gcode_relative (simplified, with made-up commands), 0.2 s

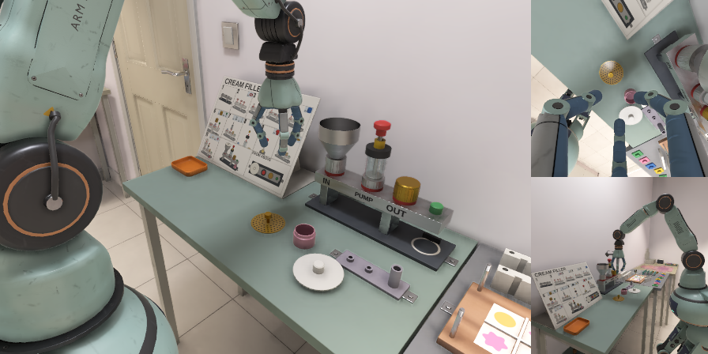R 443 -123 221, 1 -1 -100, 1 -100 1, 50, tips 0 -37 147, 27 16 147, -27 16 147. Base. Camera -219 -378 519, 81 35 -48, 40 -92 0

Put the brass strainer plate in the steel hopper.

G91 G1 X-10.2 Y14.7 Z-40.7 A0.1 B0.1 C14.3 S33.9
M100 (thumb) 0.0 9.2 0.0
M100 (index) -0.4 -0.6 0.0
M100 (middle) 0.5 -0.5 0.0
